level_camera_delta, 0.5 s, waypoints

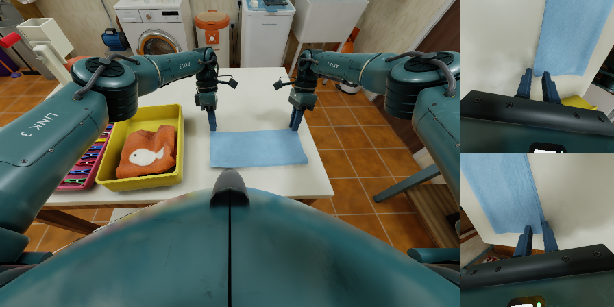R 231 454 440, -7 91 -41, -2 41 91, 20. L -61 445 432, 8 91 -41, 2 -41 -91, 20. Base. Head 0 55. Camera 1357, 0 82 57, 100 0 0

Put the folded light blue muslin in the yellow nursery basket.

R499482516518500501500 L501483515518500501500 B500500500 E500500
